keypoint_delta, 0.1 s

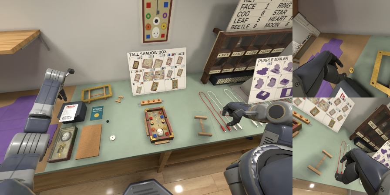R 391 476 298, 0 100 0, 3 0 100, 24, tips 15 19 124, 15 74 125, 7 43 74, -10 40 66, -21 39 59. L -523 527 476, -1 100 0, 94 1 -33, 10, tips 15 -29 125, 15 -65 125, 7 -44 74, -10 -40 66, -21 -39 60. Base. Camera 618, 0 74 68, 100 0 0

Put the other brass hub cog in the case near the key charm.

R500499500500501496500501505t500500500i500499500m500500500r500500500l500500500 L496533503497500502505500498t500500500i499500500m500500499r500500500l500500500
